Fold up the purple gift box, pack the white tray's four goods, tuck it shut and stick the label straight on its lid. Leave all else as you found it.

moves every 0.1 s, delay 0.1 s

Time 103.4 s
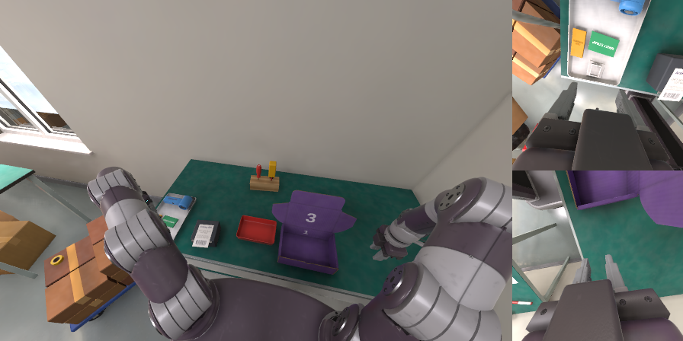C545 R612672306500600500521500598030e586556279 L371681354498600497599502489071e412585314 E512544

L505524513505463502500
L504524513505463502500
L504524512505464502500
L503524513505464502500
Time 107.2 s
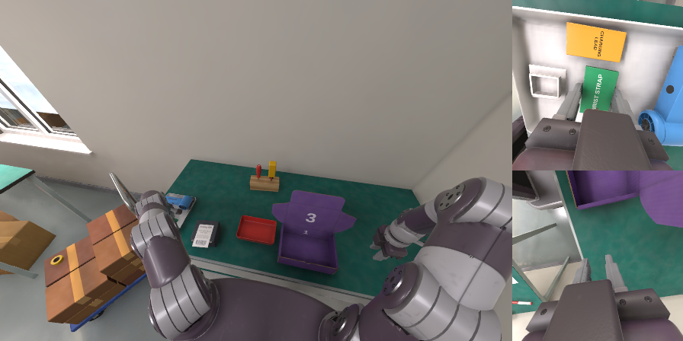C545 R612672306500600500521500598030e586556279 L373724369486599503528501596056e414624324 E512544

hold
L500501499501500499497
hold
L500501499500500500500
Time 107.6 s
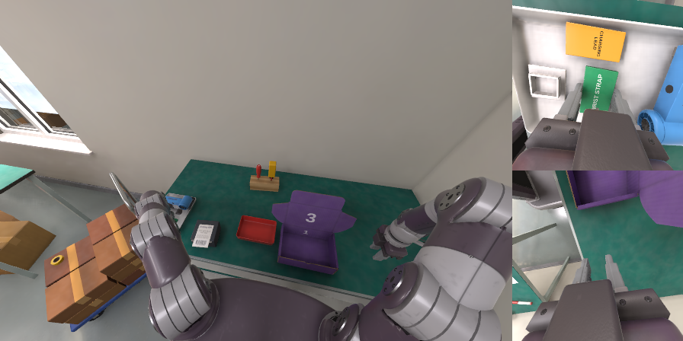C545 R612672306500600500521500598030e585556279 L373724369487599504528500596054e414624324 E512544

L501496499
L501487499
L500472500
L500458499
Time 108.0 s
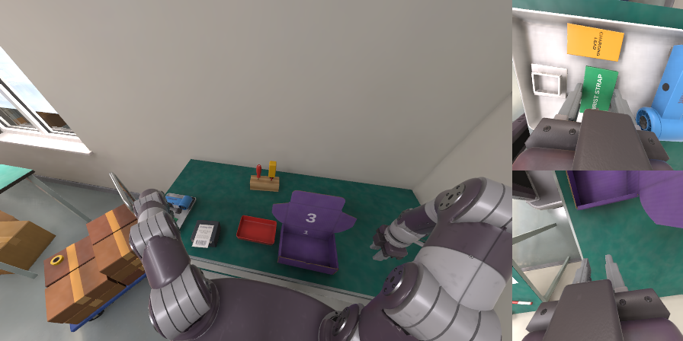C545 R613672306500600500521500598030e586556278 L374721369487599504528500596054e414621324 E512544

L511452497500504500500
L531454492500510500500
L548461488500515500500
L557468486500517499500
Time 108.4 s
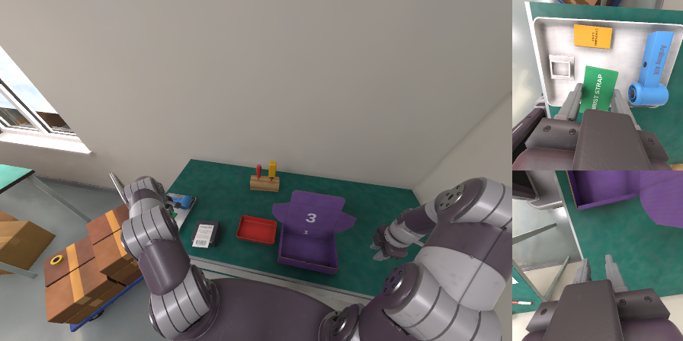C545 R613672306500600500521500598030e586556278 L382703367486599506536500593054e417602323 E512544

L561479486499517499500
L564489485499516499500
L565497485499515499500
L565499484499516499500
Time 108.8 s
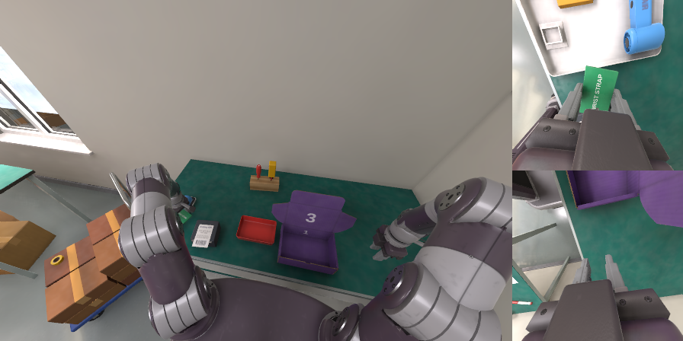C545 R612672306500600500521500598030e585556279 L406696362488599509557500582054e430585320 E512544

L565499484499516499500
L565499484500516499500
L565500484500516499500
L566500484500516499500
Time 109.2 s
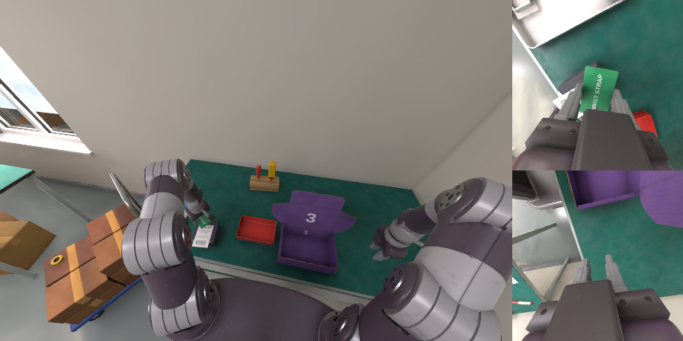C545 R612672306500600500521500598030e585556279 L433696356490599511574500567054e444579318 E512544

L566500484500516499500
L566500484499515499500
L566500483499516499500
L566500483500516499500
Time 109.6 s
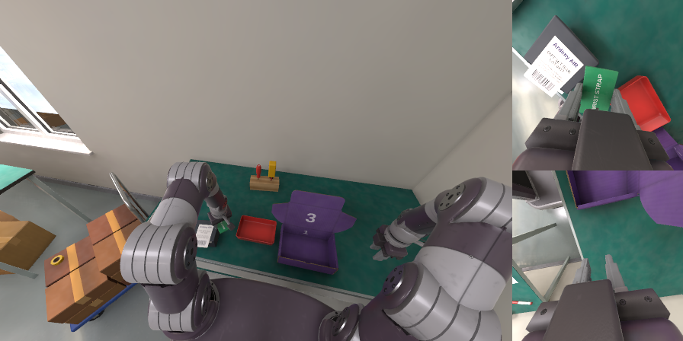C545 R612672306500600500521500598030e585556279 L460696350492599512587501549054e460577314 E512544

L565500484500516499500
L566500484500516498500
L566500486499516498500
L566500489499516499500
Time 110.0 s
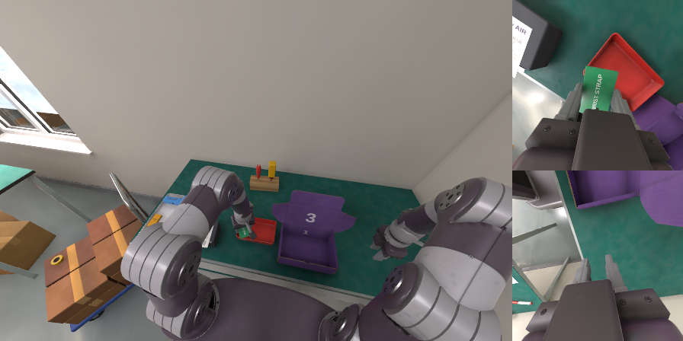C545 R612672306500600500521500598030e585556279 L486696344495599514596501529054e476577309 E512544

L566500491500517499500
L566499492500517499500
L566499494499517499500
L567499495499517499500
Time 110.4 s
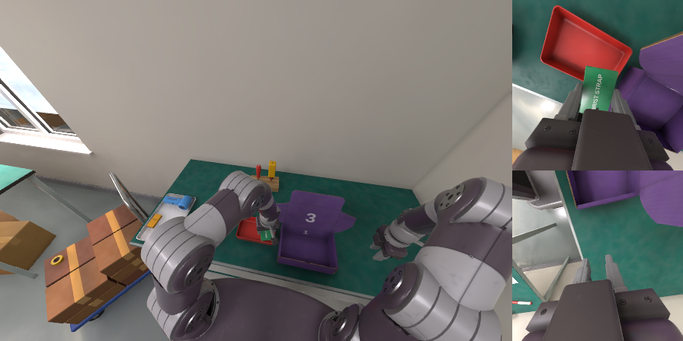C545 R612672306500600500521500598030e585556279 L514696342498599515600501506054e491579306 E512544

L566499496500517498500
L564499496500517498500
L551499496500514499500
L527499497500507499500
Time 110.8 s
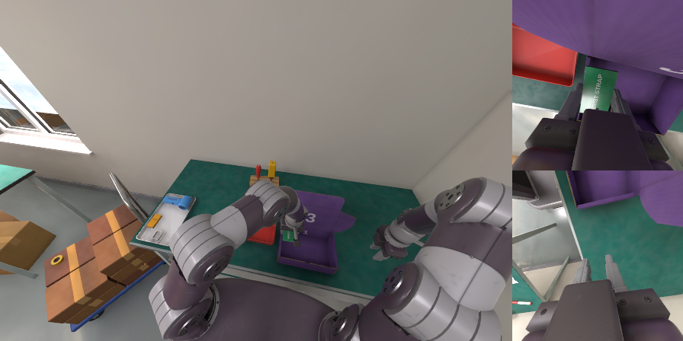C545 R612672306500600500521500598030e585556279 L540696340502599514598501482054e504584304 E512544

hold
L500499499
hold
hold
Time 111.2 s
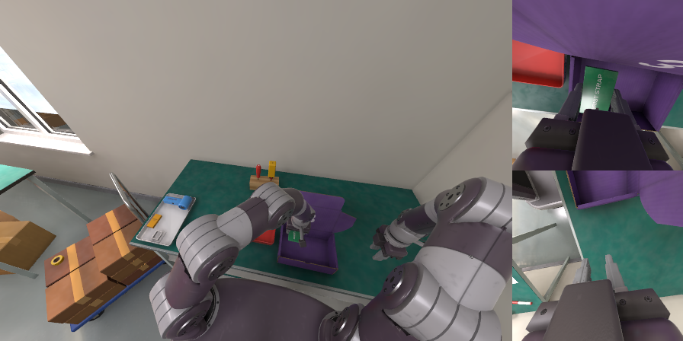C545 R612672306500600500521500598030e585556279 L544695340503599514598500479054e508586303 E512544

hold
hold
hold
L498499500
hold
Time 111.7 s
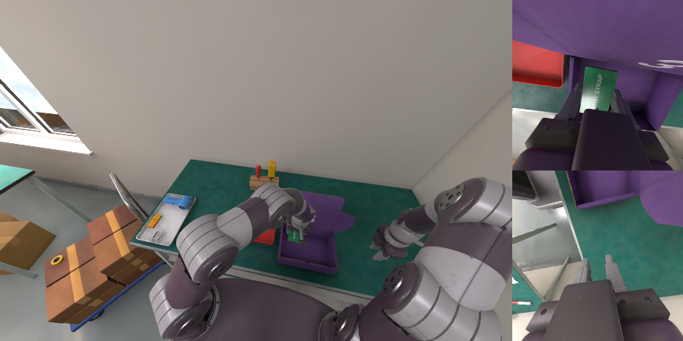C545 R612672306500600500521500598030e585556279 L544695340503599514598500479054e508586303 E512544

L498500499
hold
hold
L498504500
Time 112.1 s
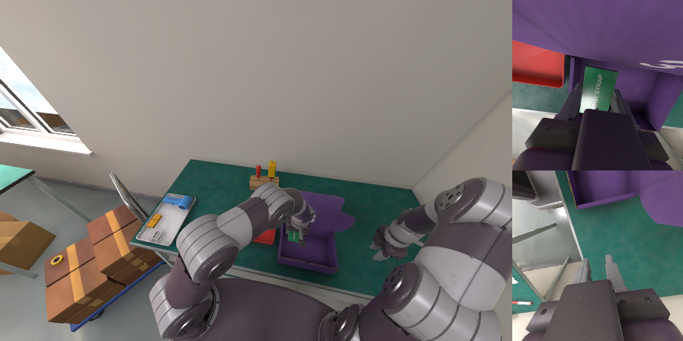C545 R612672306500600500521500598030e585556279 L544696340503599514598500479054e508586303 E512544

L497512500
L497528499
L498541499
L499547499
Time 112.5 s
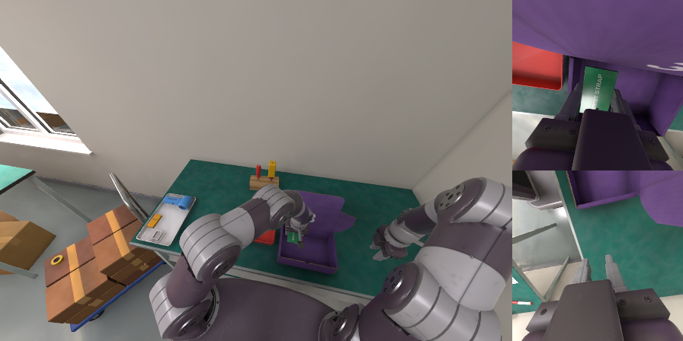C545 R612672306500600500521500598030e585556279 L544702340503599514598500479054e509591305 E512544

L499546500
L498537499
L499525499
L500514499
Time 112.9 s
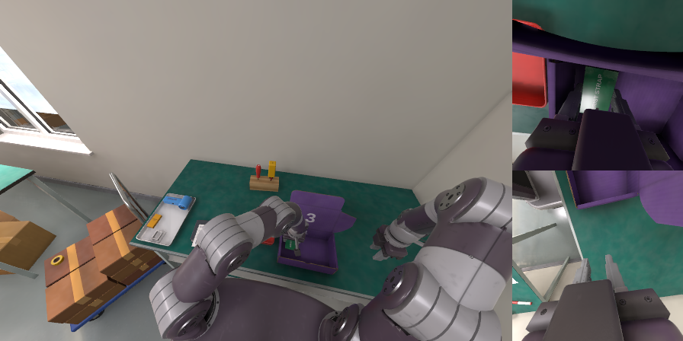C545 R612672306500600500521500598030e585556278 L543720340502599513598501479054e512606307 E512544

L499508499
hold
hold
L499501500
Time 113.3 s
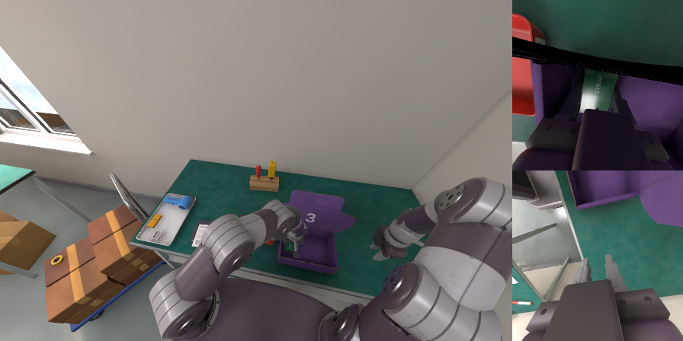C545 R612672306500600500521500598030e585556279 L544724340503599514598500479054e512610308 E512544

hold
L499499500
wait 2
L499499499
L499499499500500500511
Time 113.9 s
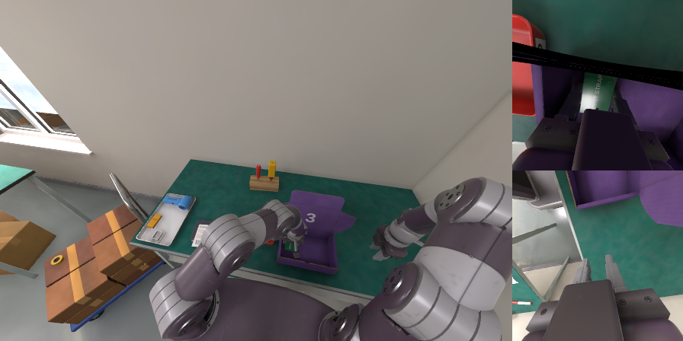C545 R612672306500600500521500598030e585556279 L543724340503599514598500479054e512610307 E512544

hold
hold
hold
L499498499
L499479499
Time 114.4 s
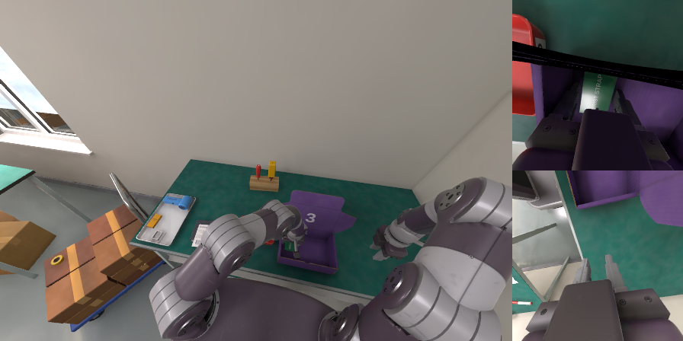C545 R612672306500600500521500598030e585556279 L543724340503599514598500479065e512610307 E512544

L499455500
L498439500
L493438498500500500500
L476454492
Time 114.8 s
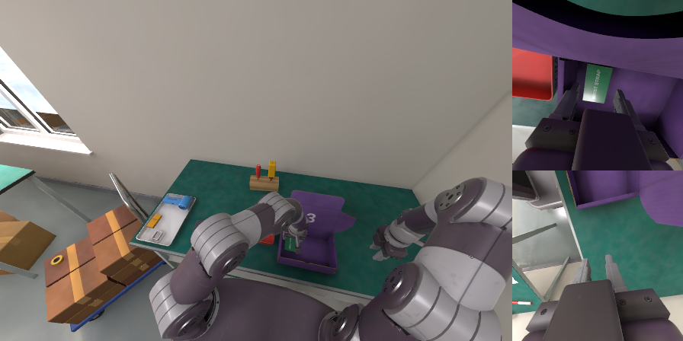C545 R612672306500600500521500598030e585556278 L543709340503599514598500479065e510596306 E512544

L455475486501501500500
L441492482502501500500
L437497481502501500500
L437499480502500500500
